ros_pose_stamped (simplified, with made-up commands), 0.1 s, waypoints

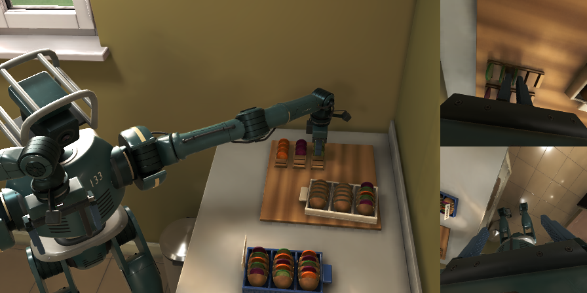R 348 -57 377, 0 0 -100, 0 -100 0, 110. L 107 810 47, -2 1 -100, 76 -65 -2, 12. Base. Camera 1137 -95 1136, -70 36 -62, 50 86 -7
right_pose: {position: {x: 0.3476, y: -0.0574, z: 0.3768}, orientation: {x: -1.000, y: 0.000, z: 0.000, w: 0.001}}
right_gripper: {position: 0.1100}
left_pose: {position: {x: 0.1070, y: 0.8097, z: 0.0474}, orientation: {x: -0.907, y: -0.420, z: 0.006, w: 0.008}}
left_gripper: {position: 0.0119}
base: {forward: 0.0000, left: 0.0000, turn_left: 0.000}

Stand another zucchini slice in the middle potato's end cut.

right_pose: {position: {x: 0.3476, y: -0.0573, z: 0.3768}, orientation: {x: -1.000, y: 0.000, z: 0.000, w: 0.001}}
left_pose: {position: {x: 0.1085, y: 0.8087, z: 0.0474}, orientation: {x: -0.909, y: -0.417, z: -0.002, w: 0.010}}
left_gripper: {position: 0.0009}
base: {forward: -0.0001, left: -0.0001, turn_left: 0.000}
